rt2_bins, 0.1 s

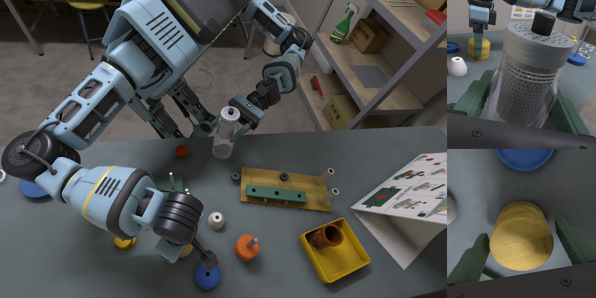R 351 -563 37, -1 0 -100, -8 -100 0, 80. L 316 -256 126, -32 -94 -15, -95 32 0, 66. Base. Camera 426 -653 638, -14 54 -83, 90 42 13

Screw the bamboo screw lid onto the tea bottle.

0 128 128 128 128 128 128 111 128 128 128 128 128 128 127 128 128 128
